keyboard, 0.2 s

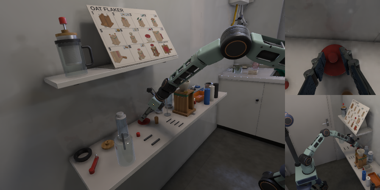R -39 438 831, -57 77 30, 45 -1 89, 38. Base. Camera 480, -4 33 94, 99 11 0

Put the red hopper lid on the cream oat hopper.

> a2 f2
